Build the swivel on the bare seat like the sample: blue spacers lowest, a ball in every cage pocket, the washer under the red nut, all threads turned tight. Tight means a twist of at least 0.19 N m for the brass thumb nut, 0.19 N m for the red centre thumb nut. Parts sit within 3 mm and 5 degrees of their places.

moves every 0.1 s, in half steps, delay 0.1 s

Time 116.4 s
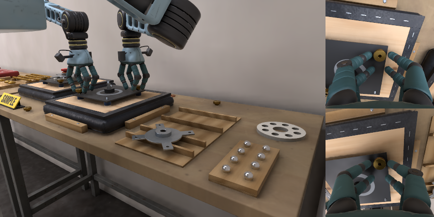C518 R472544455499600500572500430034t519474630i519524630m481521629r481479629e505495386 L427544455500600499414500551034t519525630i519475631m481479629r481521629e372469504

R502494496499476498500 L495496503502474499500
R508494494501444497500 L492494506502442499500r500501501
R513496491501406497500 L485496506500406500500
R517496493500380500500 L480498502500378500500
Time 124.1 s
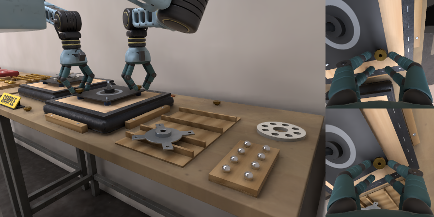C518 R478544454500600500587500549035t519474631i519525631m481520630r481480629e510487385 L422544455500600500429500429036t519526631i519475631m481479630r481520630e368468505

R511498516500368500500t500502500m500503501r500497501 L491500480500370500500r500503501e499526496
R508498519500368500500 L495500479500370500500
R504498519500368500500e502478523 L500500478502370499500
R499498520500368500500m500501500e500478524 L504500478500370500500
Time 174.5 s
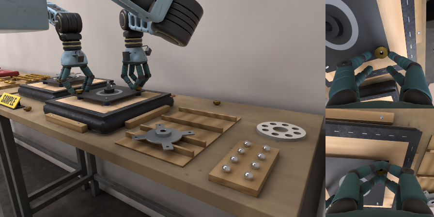C518 R474544458501600501583500444000t519498625i519506627m481504627r481495627e506493387 L422545457500600499418500443034t519525631i519475631m481476631r481524631e368465505

Rt500510495i500475483m500476484r500524485
Rt500508496i500477485m500479486r500521487
R497496495500500500500t500508497i500478487m500480488r500520488
hold
hold
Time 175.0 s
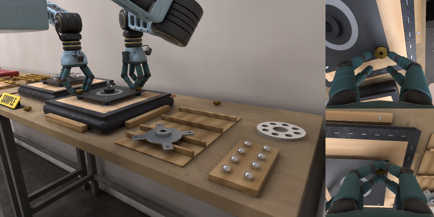C518 R474543458501600502582500443000t519498626i519505628m481505627r481494627e506493387 L422545457500600499418500443034t519525631i519475631m481476631r481524631e368466505

Rt500509496m500479488r500521488
Rt500510495i500477485
R500500500500500500500
Ri500477485m500479487
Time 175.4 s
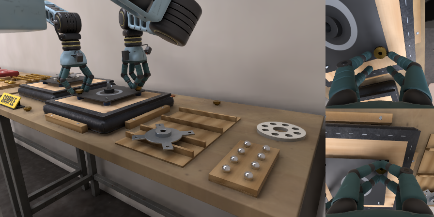C518 R474543458501600502582500443000t519497627i519507629m481505628r481494628e506493387 L422544456500600499418500443034t519525631i519475631m481476631r481524631e367466505

Rt500509495
Ri500478485m500480487r500520487
Rt500508495i500479485m500481487r500519487
Rt500500498i500489491m500491493r500509493
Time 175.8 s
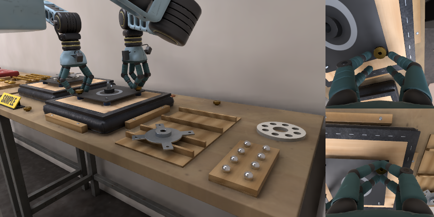C518 R474543458501600502582500443000t519497626i519507629m481505628r481494628e506493387 L422544456500600499418500443034t519525631i519475631m481476631r481524631e367466505

Rt500484503i500509500m500510501r500490501
Rt500473505i500523503m500525504r500476504 L499498498
Rt500475504i500525504m500525504r500476504
Rt500485502i500518503m500519503r500482503
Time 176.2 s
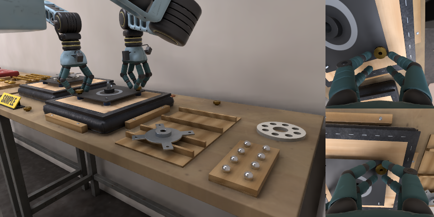C518 R475543458501600502582500443031t519474630i519522631m481522630r481478630e506493387 L422544456500600499418500443034t519525631i519475631m481476631r481524631e367465505

Rt500496501m500508501r500492501
Ri500502500m500502500r500498500
Rt500501500
Rt500501500i500499500m500499500r500501500
Rt500501500
Rt500501500r500501500
Rt500501500i500499500
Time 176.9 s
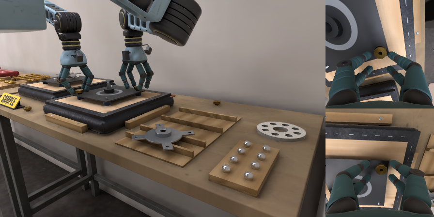C518 R475543458501600502582500443039t519472631i519528632m481528631r481472631e506493387 L422544456500600499418500443034t519525631i519475631m481476631r481524631e367465505

Rt500501500m500499500r500501500
Rt500502500i500498500
Rt500501500r500501500
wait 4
R499498496497498502500
hold
hold
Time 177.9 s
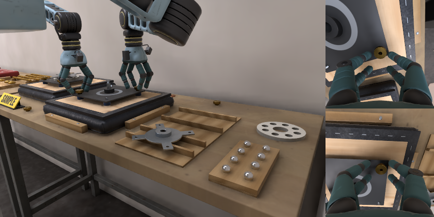C518 R475543458500600501582500443038t519473631i519527632m481528631r481472631e506493387 L422544456500600499418500443034t519525631i519475631m481476631r481524631e367465505

R499500498498500501500
hold
hold
R497484499t500501500i500498499m500499500r500501500
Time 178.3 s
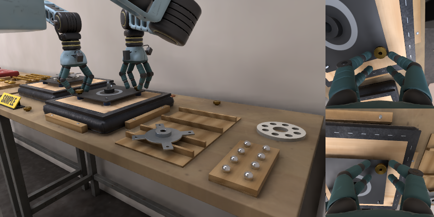C518 R475543458500600500583500444038t519473631i519527632m481528631r481472631e506493388 L422544456500600499418500443034t519525631i519475631m481476631r481524631e367465505

R497470499500494500500t500504499i500493498m500493499r500506499
R501470497500472500500t500501500i500499500m500499500r500501500
R505480497499448498500i500501500
R508490497499428498500m500502500r500499500
